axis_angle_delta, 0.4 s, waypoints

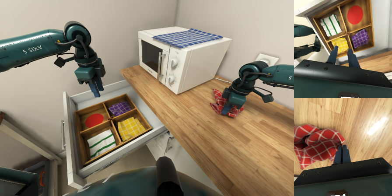R 505 -306 190, -1 0 -100, -92 39 1, 2. L 437 261 300, 1 1 -100, 100 10 1, 31. Base. Head 8 42. Camera 112 12 584, 73 10 -67, 14 -99 0

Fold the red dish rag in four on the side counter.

right position: -5.7 0.0 0.4; rotation: -0.03 0.01 1.00 4.3; gripper: 0.0
left position: 0.0 0.0 0.0
base: 0.0 0.0 0.0
head: 0.1 -0.1
